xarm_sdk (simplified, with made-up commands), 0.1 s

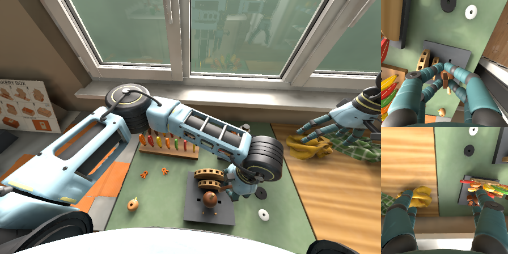R 413 -421 276, 0 0 -100, 0 100 0, 112, tips 19 -66 131, 19 66 131, -19 66 131, -19 -66 131. L 254 -126 176, 1 1 -100, -98 -22 -1, 0, tips 19 6 131, 19 -7 130, -19 -9 131, -19 12 131. Base. Camera 128 4 633, 62 6 -78, 9 -100 0
right.set_servo_cartesian([412.8, -420.6, 276.1, 179.9, -0.1, 180.0])
right.set_gripper_position(850)
right.move_thumb(18.6, -65.9, 131.1)
right.move_index(18.6, 65.7, 131.2)
right.move_middle(-18.6, 65.7, 131.2)
right.move_ring(-18.6, -65.7, 131.2)
left.set_servo_cartesian([253.6, -125.8, 176.1, -179.3, 0.6, -77.4])
left.set_gripper_position(0)
left.move_thumb(18.9, 5.6, 130.9)
left.move_index(18.6, -7.5, 130.5)
left.move_middle(-18.6, -9.2, 131.3)
left.move_ring(-18.6, 12.3, 131.5)
base.move(0.0, 0.0, 0.0)

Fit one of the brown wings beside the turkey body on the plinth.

right.set_servo_cartesian([413.2, -420.2, 276.1, 180.0, -0.1, 180.0])
left.set_servo_cartesian([225.2, -137.8, 130.7, -179.9, 0.2, -87.4])
left.move_thumb(18.9, 2.9, 130.1)
left.move_index(18.6, -4.1, 128.9)
left.move_middle(-18.6, -2.8, 128.4)
left.move_ring(-18.6, 6.0, 128.9)
base.move(0.0, -0.1, 0.0)
